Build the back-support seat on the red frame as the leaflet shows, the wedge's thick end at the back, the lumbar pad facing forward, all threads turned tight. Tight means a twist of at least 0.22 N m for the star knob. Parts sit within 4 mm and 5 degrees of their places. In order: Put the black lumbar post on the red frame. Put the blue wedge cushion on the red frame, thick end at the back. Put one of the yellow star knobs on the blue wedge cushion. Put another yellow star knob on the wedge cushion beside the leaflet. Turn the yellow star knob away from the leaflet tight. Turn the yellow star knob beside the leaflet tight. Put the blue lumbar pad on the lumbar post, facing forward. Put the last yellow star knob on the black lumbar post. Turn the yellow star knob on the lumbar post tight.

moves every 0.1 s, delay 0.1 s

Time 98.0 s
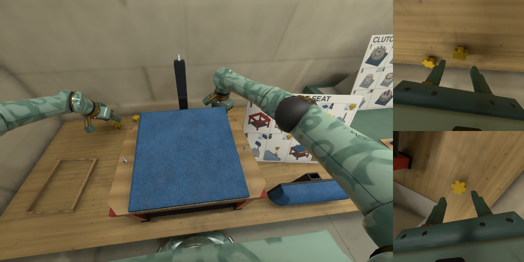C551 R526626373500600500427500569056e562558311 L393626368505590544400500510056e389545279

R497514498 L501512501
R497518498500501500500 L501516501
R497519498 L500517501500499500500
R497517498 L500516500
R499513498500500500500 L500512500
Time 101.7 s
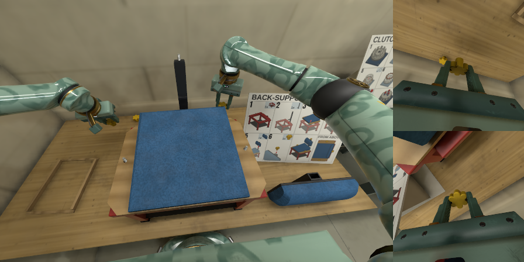C551 R527592360499600501403499525035e582544311 L411603344490593536405502469035e380525268

R503448483499479500500 L527472462496476500500
R504450481499478499500 L527475461496474500500
R505455476499475499500e504483500 L528476459497472500500e513478507
R506463471499472500500e515481494 L529476459497471500500
R507477466499469500500 L529477459497470501500
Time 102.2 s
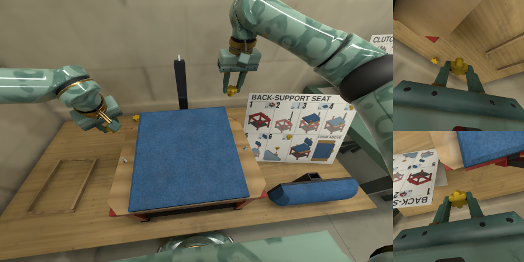C551 R530567348500600501402500480035e589532309 L426589323476594523432500427035e384514269

R508488460499467500500 L529478458498469503500
R509500457499465500500 L529479458500469504500
R510509455499464499500 L529479459501470504500
R509514454499464499500e523509487 L526481463501473504500
R509516454499465500500 L522484469501478504500
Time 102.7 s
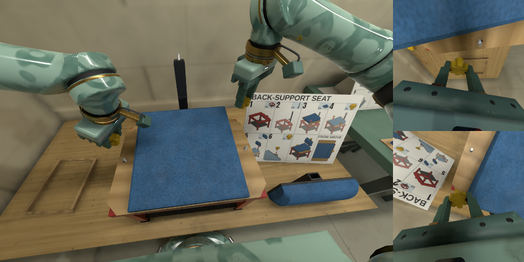C551 R535568325500600501435501424035e602534303 L442578301461592507481499402035e396505277

R509515456498467500500 L516488477501484504500
R508514462498471499500 L511492484500489503500
R505510471499478499500e512503492 L505496492
R503507479499485500500 L501499497500498500500
R501503489499492500500
